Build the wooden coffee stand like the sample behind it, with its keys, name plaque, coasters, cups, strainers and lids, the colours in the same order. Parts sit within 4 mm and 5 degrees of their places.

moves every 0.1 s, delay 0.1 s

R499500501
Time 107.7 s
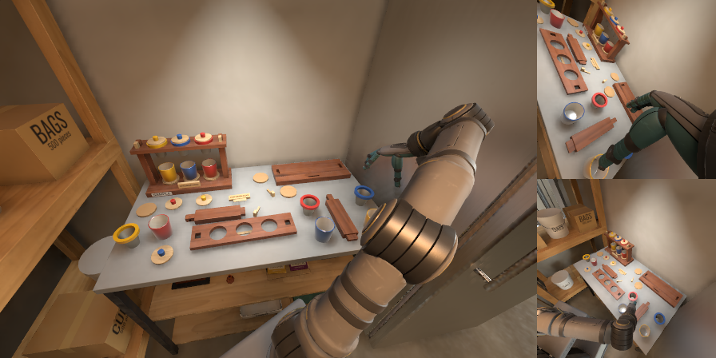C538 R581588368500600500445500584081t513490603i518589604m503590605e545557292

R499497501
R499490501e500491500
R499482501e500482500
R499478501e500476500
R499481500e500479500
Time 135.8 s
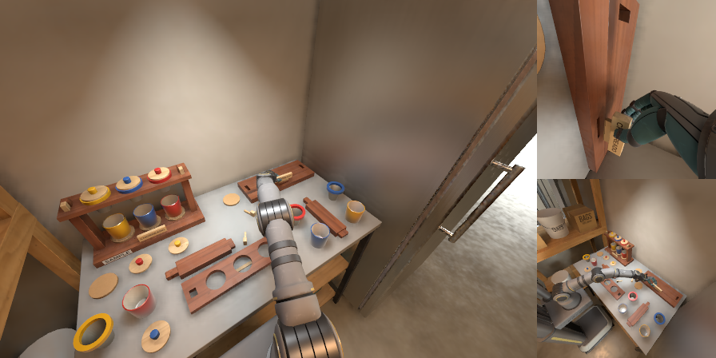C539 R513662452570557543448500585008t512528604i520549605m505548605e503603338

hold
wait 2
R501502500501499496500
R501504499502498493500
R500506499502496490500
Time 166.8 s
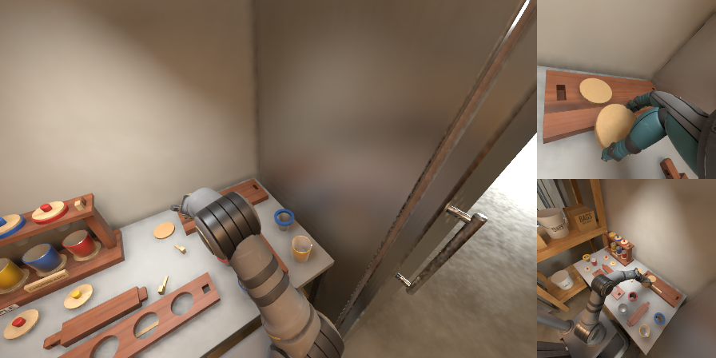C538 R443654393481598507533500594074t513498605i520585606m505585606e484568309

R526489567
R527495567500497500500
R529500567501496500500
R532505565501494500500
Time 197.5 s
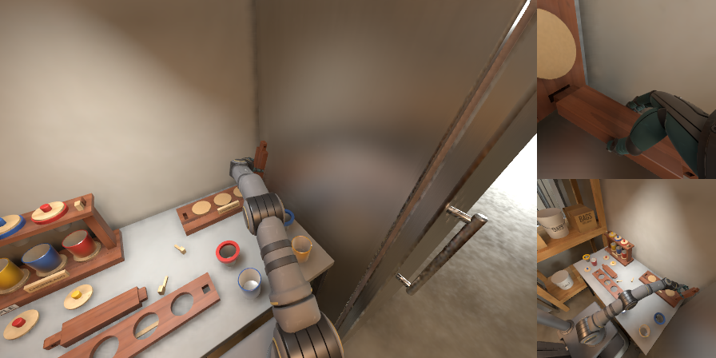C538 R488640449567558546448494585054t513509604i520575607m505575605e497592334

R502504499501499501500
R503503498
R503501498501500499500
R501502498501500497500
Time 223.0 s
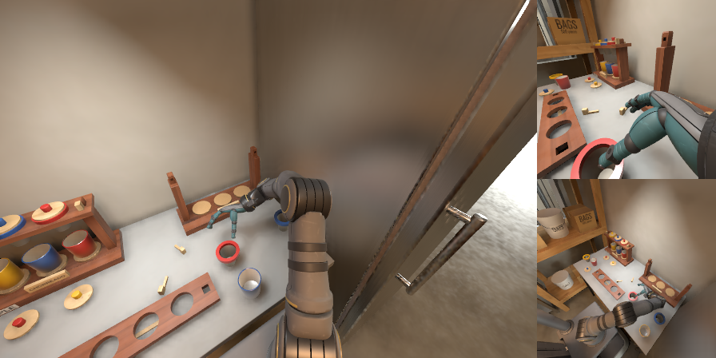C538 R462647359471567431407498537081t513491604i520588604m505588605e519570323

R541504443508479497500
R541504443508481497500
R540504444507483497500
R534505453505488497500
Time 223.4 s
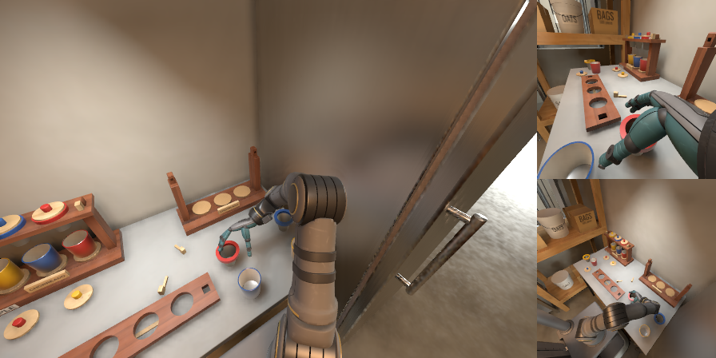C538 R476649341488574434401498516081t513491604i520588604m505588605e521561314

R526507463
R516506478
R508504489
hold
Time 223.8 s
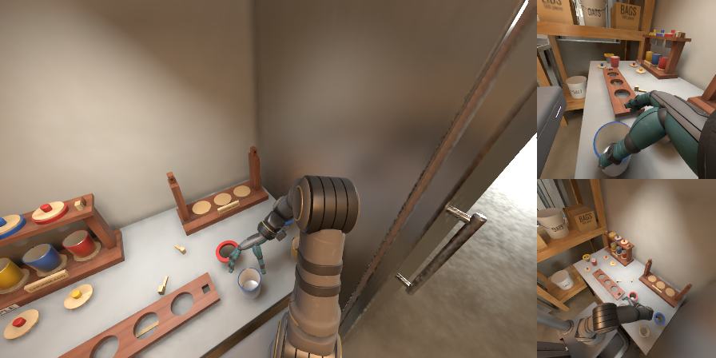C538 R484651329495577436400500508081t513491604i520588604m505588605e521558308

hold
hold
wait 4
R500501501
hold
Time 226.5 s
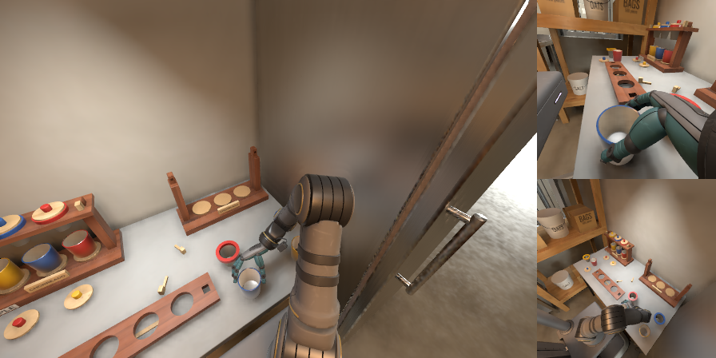C538 R485661329496576436400500507067t513500605i520579606m505580605e523563316

Rt499500500i500501500m501500500
Rt500506501i499499501m500501500
Rt501514501i499496501m500498500
Rt501516501i499493501m500494500
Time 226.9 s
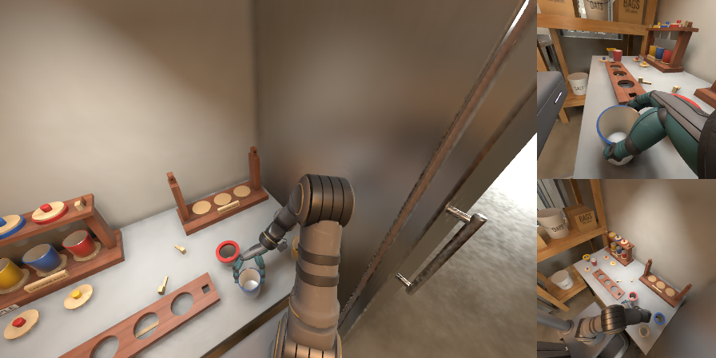C538 R485661329496576436400500507064t513502605i520579606m505579605e523563315

Rt501515500i499490500m500491499
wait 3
Rm500493500
hold
hold
R503492504500502500500
R506484509500504500500
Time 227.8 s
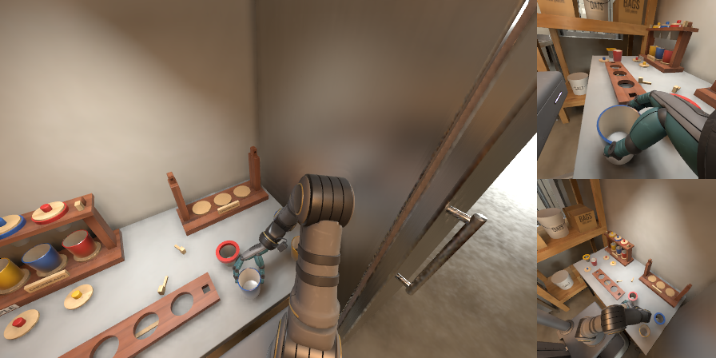C538 R485661329496576436400500507063t513502605i520578605m505577605e523563315

R511478521500511500500
R515476534499517499500
R515476547499522498500
R511476555499523497500
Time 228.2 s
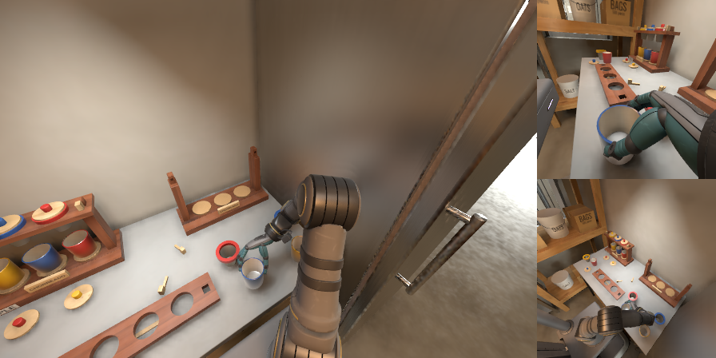C538 R489653338486576437403501522063t513502605i520578605m505577605e524561312

R504477561499524497500
R496478563498524497500
R489480565498525497500
R483482565499525498500
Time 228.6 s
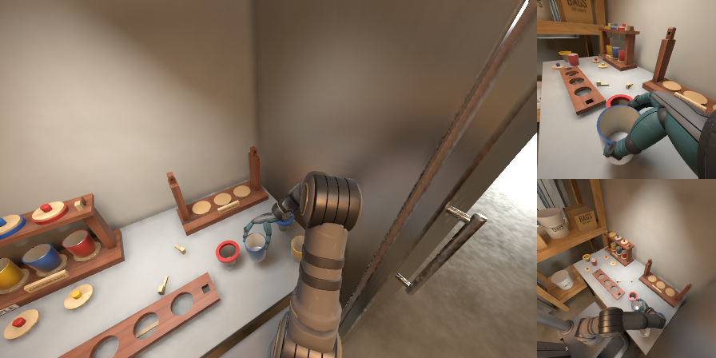C538 R488646358473576441412505547063t513502605i520578605m505577605e525562314

R478485564499525498500
R473487563500525499500
R469490561501525500500
R466491559502525501500
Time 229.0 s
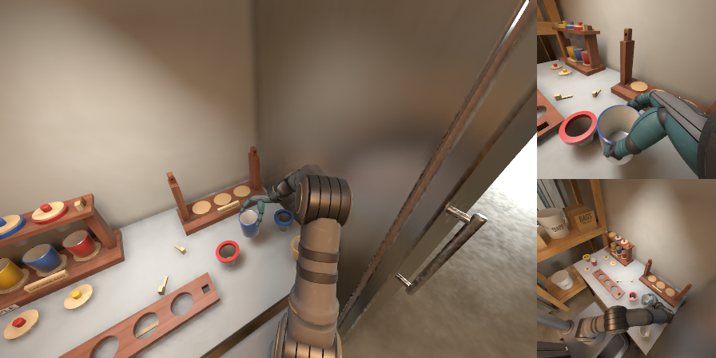C538 R480642379459576449428508569063t513502605i520578605m505577605e523566319

R464494558502525502500
R463496557502525502500
R461498556503525501500
R459500555503525501500
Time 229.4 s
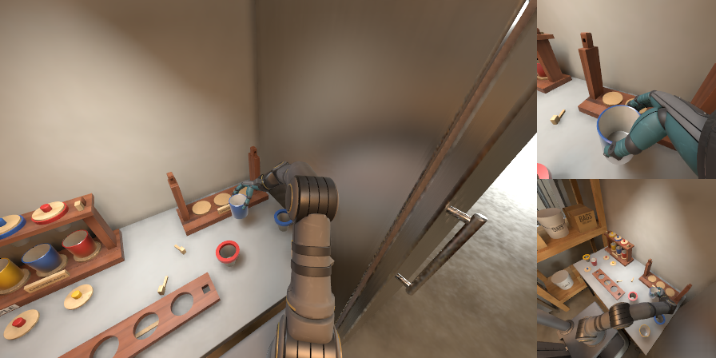C538 R469640398446576464450505586063t513502605i520578605m505577605e518570324

R458502554503526501500
R458505553503526501500
R459509550503525501500
R461513545503523501500
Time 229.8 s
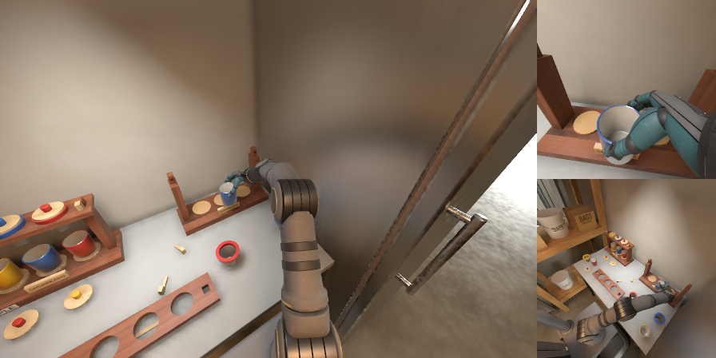C538 R456642416438576482476503597063t513502605i520578605m505577605e510577329

R471517533502520500500
R480519521502515500500
R490515510
R496508504501505500500
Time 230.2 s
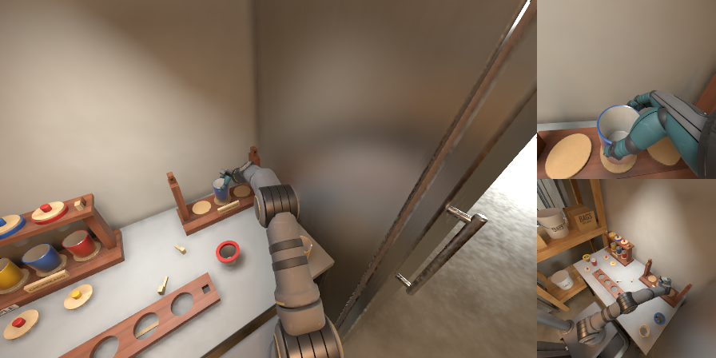C539 R447648423436576494493501600063t513502605i520578605m505577605e503584330

hold
hold
R500500500
hold
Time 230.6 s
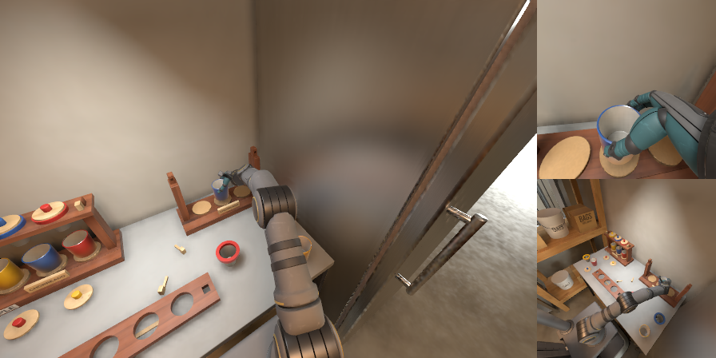C538 R447648425436576496496501600063t513502605i520578605m505577605e503583332

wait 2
R501504500500500499500
R501508499
R501510499
R501509499500500499500
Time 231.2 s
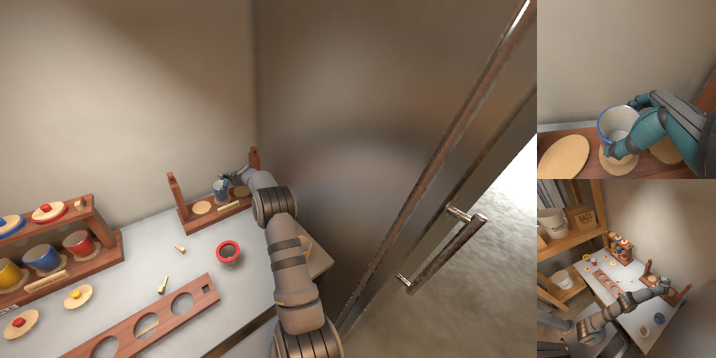C538 R448650425436577496496501600063t513502605i520578605m505577605e503584332

R501506499
R500504499
hold
R500501500
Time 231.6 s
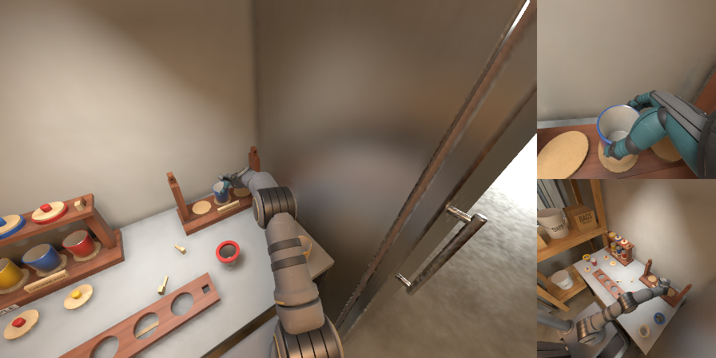C538 R448652425437577497496501600063t513502605i520578605m505577605e503585333

hold
Rt500515500i501491501
hold
hold
Rt500507500i499495500m500496500
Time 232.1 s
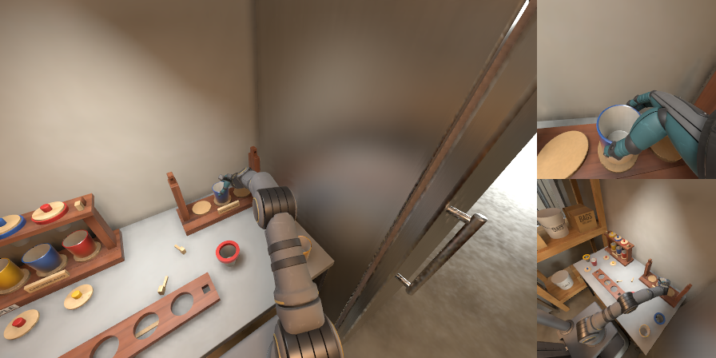C538 R448652425437577497496501600063t513502605i521578606m506577605e503585333

Rt500499500i499500500m499500500
Ri499501500m500501500
Rt500499500i500502500m500502500
Rt500499500i500502500m500502500
R500500500t500498500i500503500m500503500
Rt500491499i500507500m500509500
hold
Ri500504499
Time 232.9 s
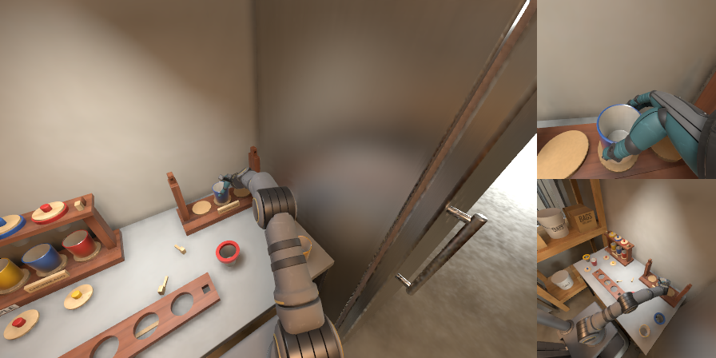C538 R448652425437577496496501600077t513495604i520585605m506584606e503585333

Ri500502500
Rt500499500
hold
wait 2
R500495500
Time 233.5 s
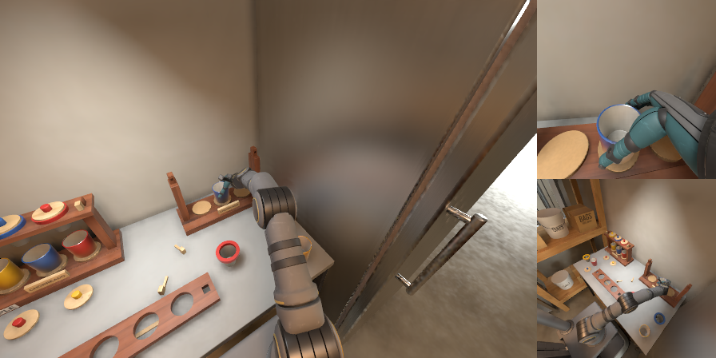C538 R448652425437577496496501600081t513491604i520588605m506588605e503585333

R500486500
R500474499
R500464497
R499457489
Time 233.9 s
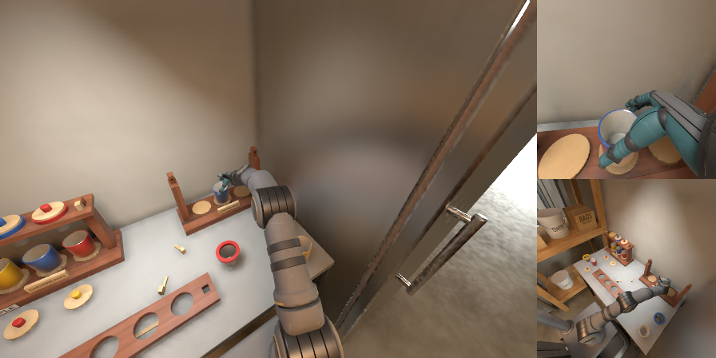C538 R448646425437577496496501600081t513491604i520588605m506588605e502582331

R496453476
R492454461500499500500
R488461448
R483470440500498500500
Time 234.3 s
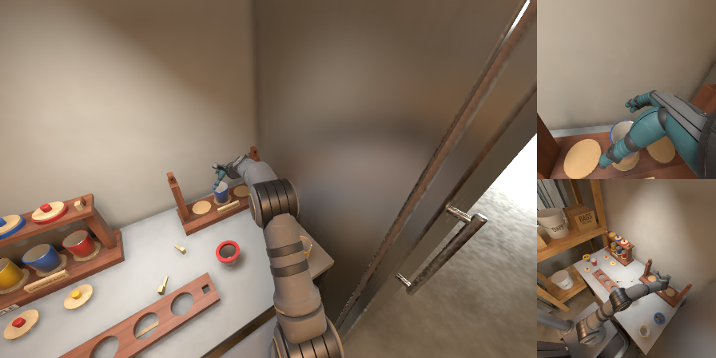C538 R445631415437577497495501600081t513491604i520588605m506588605e502569321

R479479436500496500500
R475486435500495500500
R472491436501495500500
R470494437501495500500
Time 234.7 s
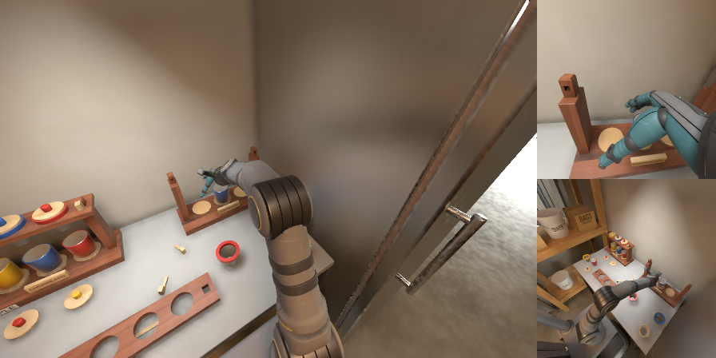C538 R438625394437577495491500600081t513491604i520588605m506588605e504559307

R468496437502495500500
R466498438502495500500
R465500439502495501500
R463501440502495501500
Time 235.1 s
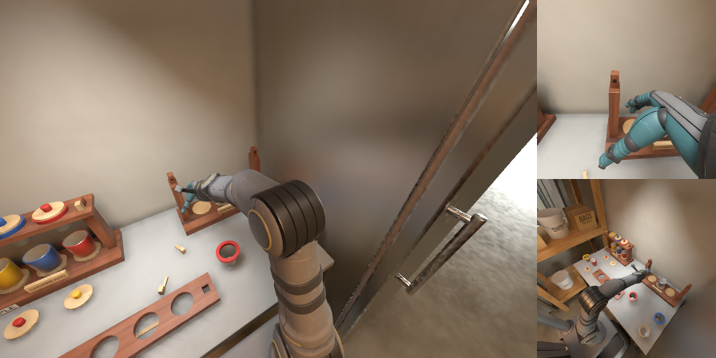C538 R426624374437577493486497599081t513491604i520588605m506588605e505554297

R461503441501495501500
R461504443501495500500
R461504446500495500500
R461505448500494500500e492501496
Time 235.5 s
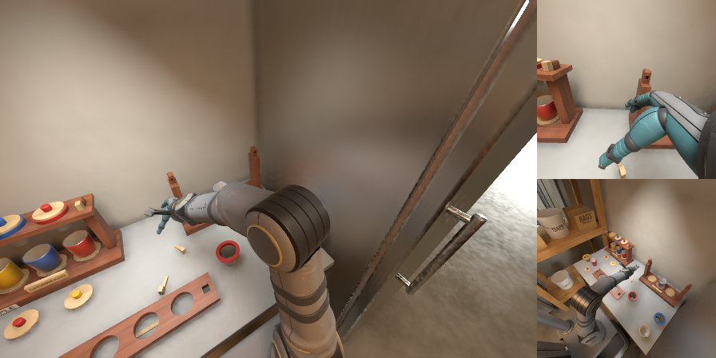C538 R414625355437577491481496598081t513491604i520588605m506588605e504553293

R460505448500494500500
R459506448499493500500
R457506447499493500500
R455507447498493500500
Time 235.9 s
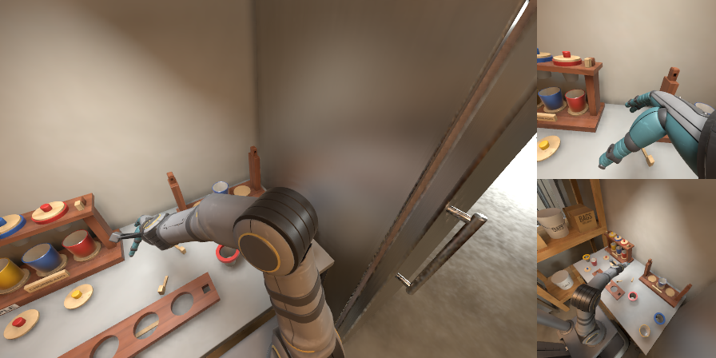C538 R400627338438577486474496596081t513491604i520588605m506588605e500554293

R455508447498493500500
R455509447498493500500
R455509448498493500500
R455510448498493500500
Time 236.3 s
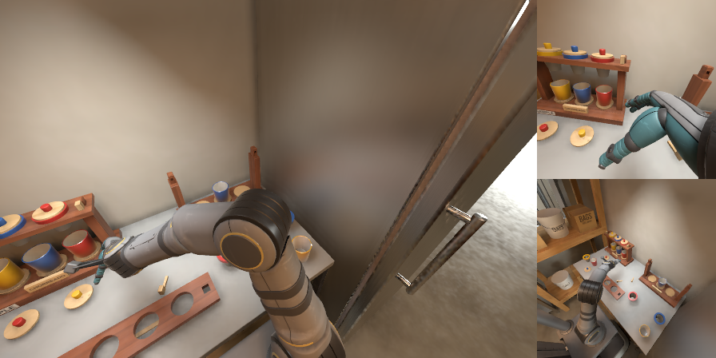C538 R385630320439577480467498594081t513491604i520588605m506588605e492557296

R454511448498494500500
R454512448498494500500
R455513448499494500500
R456514449499495500500
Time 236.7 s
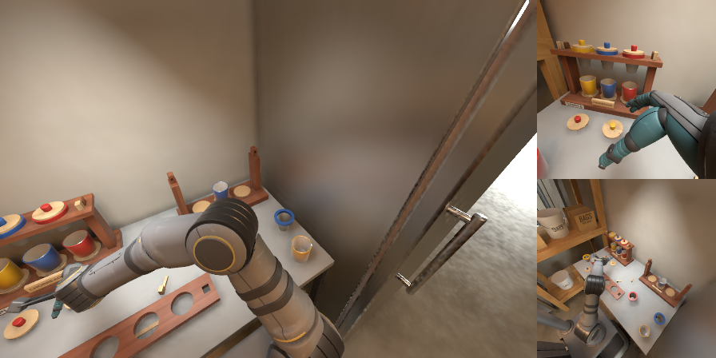C538 R370634303441577474460500592081t513491604i520588605m506588605e480565298

R456515448500496501500
R456516448500497501500
R457518448
R459520449
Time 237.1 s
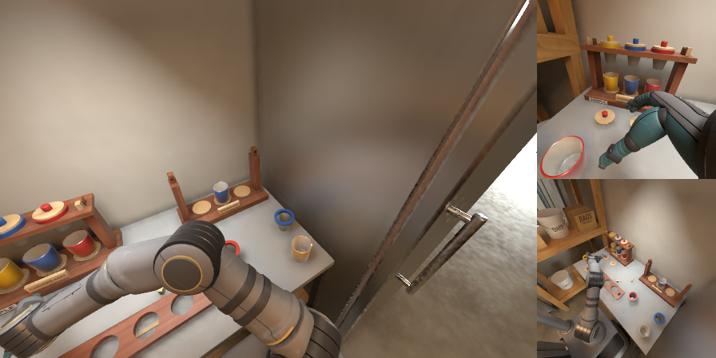C538 R355639286442577472456500590081t513491604i520588605m506588605e467576294

R460523450
R466525457
R475526467
R485521480
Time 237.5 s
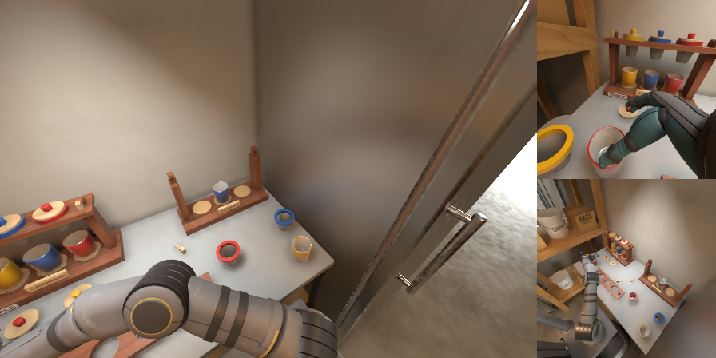C538 R344647272442577472456500590081t513491604i520588605m506588605e456591285

hold
R498505497
hold
hold
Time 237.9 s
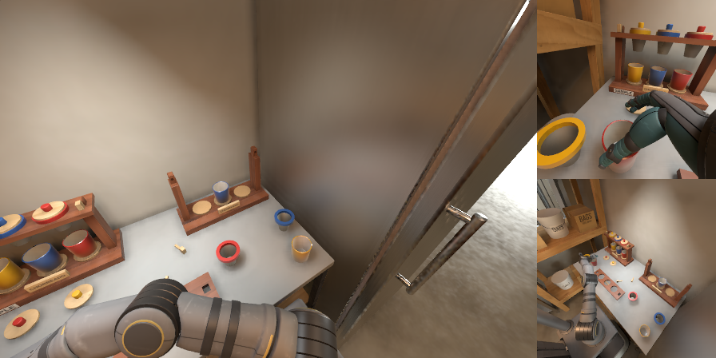C538 R342651269442577472456500590081t513491604i520588605m506588605e454595283

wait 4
R501498501
hold
hold
hold
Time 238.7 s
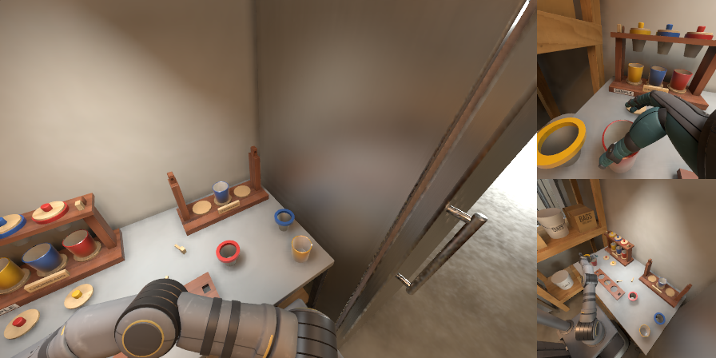C538 R342650269442576472456500590081t513491604i520588605m506588605e454594283

R501504502
R501508503499499500500
R502514503
R502516503
R502518503
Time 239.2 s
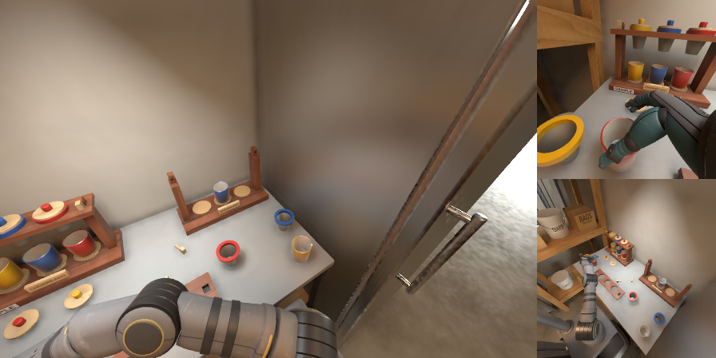C538 R342654270442576471456500590081t513491604i520588605m506588605e454596283

R501517503
R501515502
R501511501
R501507501
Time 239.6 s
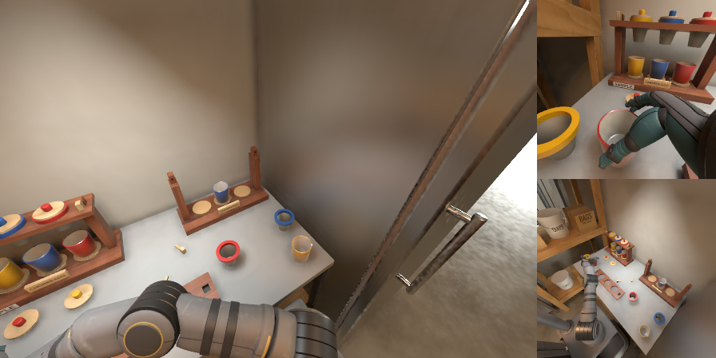C538 R342660270442576471455500589081t513491604i520588605m506588605e453598283

hold
R501502501
hold
Rt500503501i500495501m500498500
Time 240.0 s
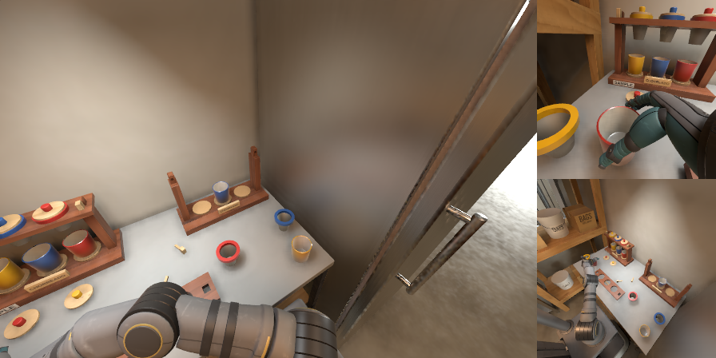C538 R342661270442576471455500590081t513491604i520588605m506588605e453599283

Rt500508501i500490501m500492500
Rt500512501i500487501m500488500
Rt500512500i500489500m500488500
Rt500505500i500502500m500493500
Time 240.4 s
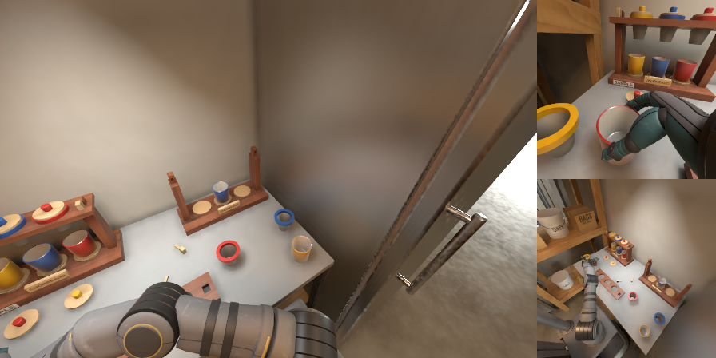C538 R342661270442576471455500590066t513500605i521578606m505578605e453599283

Rt500503501i499499500m500501500
Rt501509502i499496501m500499500
Rt501515502i499492501m500496500
Rt501514501m500494500
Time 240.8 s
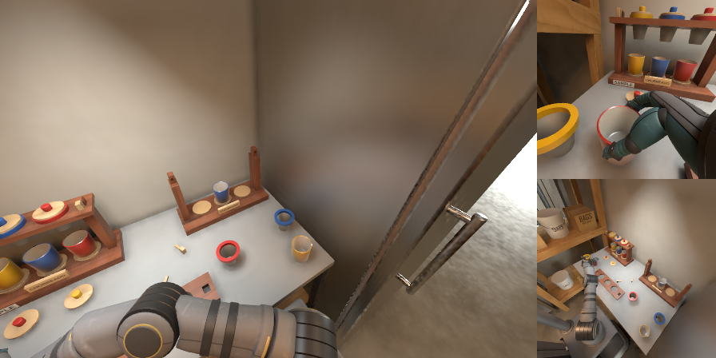C538 R342661270442576471455500590065t513501605i520579606m506578605e453599283

Rt501514500i499491500m500492499
hold
Rt500513500
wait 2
R502490503500502499500
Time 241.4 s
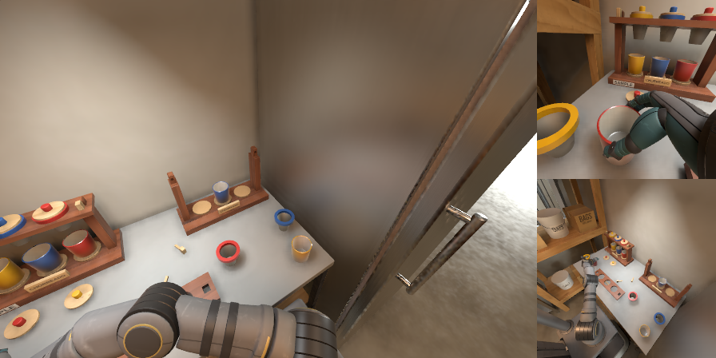C538 R342661270442576471455500590063t513502605i520578605m505577605e453599283

R505481508500505499500
R514474521500511499500
R523472534500516500500
R531474546500520499500
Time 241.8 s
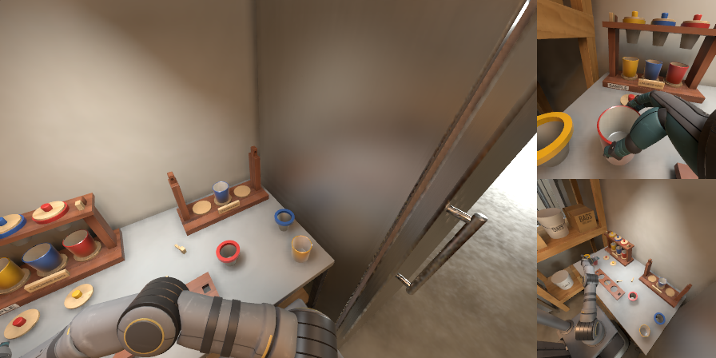C538 R345654275440577477464501593063t512502605i520578605m505577605e455593285

R536477552500522499500
R539479554500522498500
R540480555501522498500
R541480555501522498500
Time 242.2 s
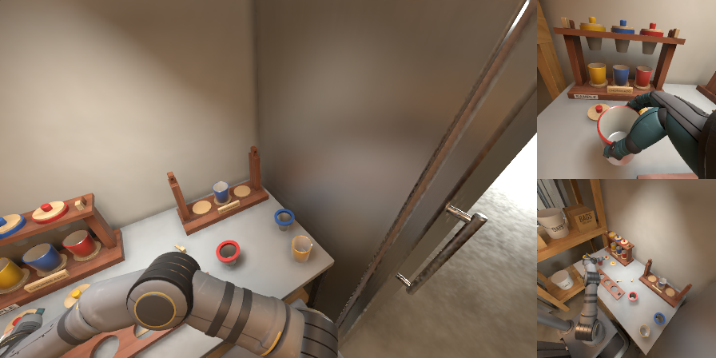C538 R357648292438578491487501599063t512502605i520578605m505577605e461582290

R541480555500522497500
R541481555500522497500
R542481555500521497500
R542481554500521498500
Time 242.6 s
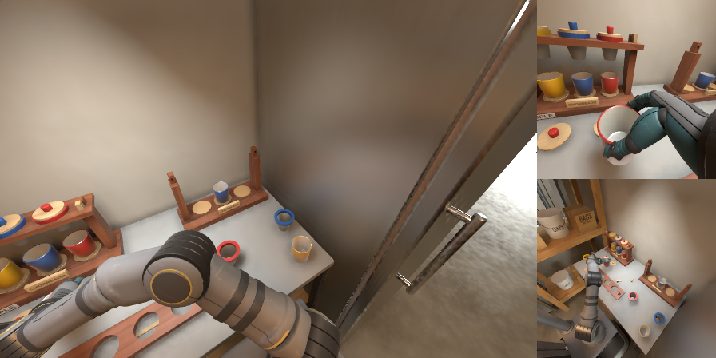C538 R370642310439579507511501599063t512502605i520578605m505577605e468574294

R542481554500520498500
R542481554500520498500
R542482554500520498500
R543482553500519498500
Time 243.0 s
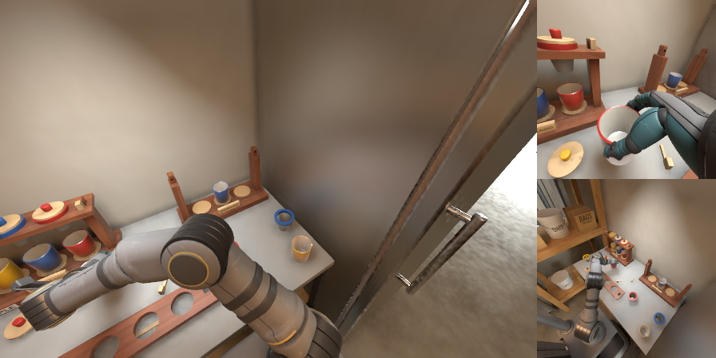C538 R384636328444580520533500594063t512502605i520578605m505577605e475568297

R543483553500518498500
R543483553499517499500
R543483554500517499500
R543483554500516500500
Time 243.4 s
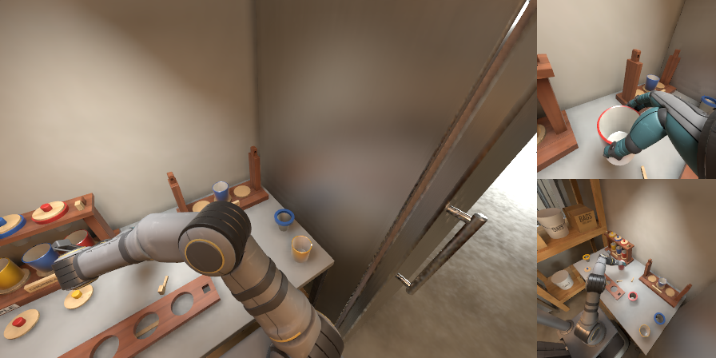C538 R398630345450581530551500586063t512502605i520578605m505577605e482564300

R543484554500515500500
R544485554500514500500
R544485554501513500500
R544486554501513501500
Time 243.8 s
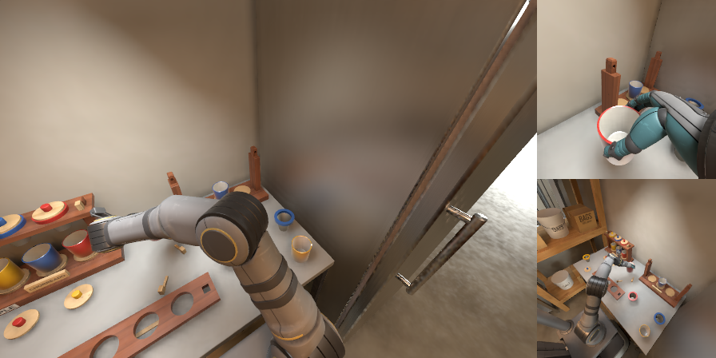C538 R412626363455581538564500576063t512502605i520578605m505577605e488562302

R543487554501512501500
R544488554501512501500
R544490554501511501500
R544491555502511501500t502514501i501492501m499494500
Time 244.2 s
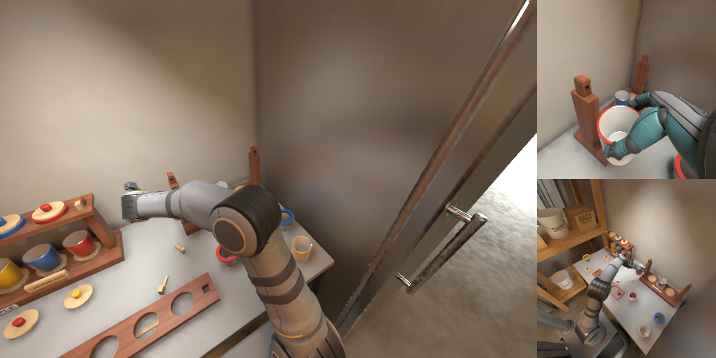C538 R426622380460580544574500567063t512502605i520578605m505577605e492561305

R543493555502510501500
R544495556502511501500
R543497555502511502500
R543500556502511501500
